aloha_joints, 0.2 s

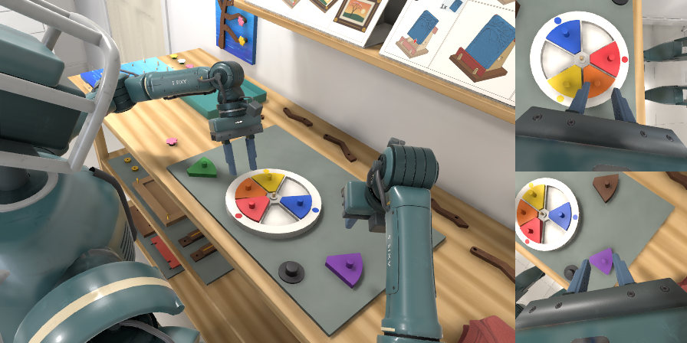R joints 79 53 -51 102 -89 96 -2, 498 -230 141, 28 32 -91, 75 -66 0, 40. L joints 84 37 -69 96 -74 88 -43, 458 79 87, -10 -45 -89, -97 23 -1, 40. Torso joints 244. Base. Camera 29 -480 628, 51 60 -62, 79 -62 5
[1.469, 0.651, -1.201, 1.676, -1.295, 1.536, -0.751, 0.36, 1.384, 0.929, -0.891, 1.773, -1.557, 1.675, -0.041, 0.37, 0.244, 0.000, 0.000, 0.000]

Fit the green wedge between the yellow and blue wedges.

[1.485, 0.725, -1.191, 1.760, -1.317, 1.507, -0.576, 0.36, 1.384, 0.929, -0.891, 1.773, -1.558, 1.675, -0.041, 0.37, 0.244, 0.000, 0.000, 0.000]
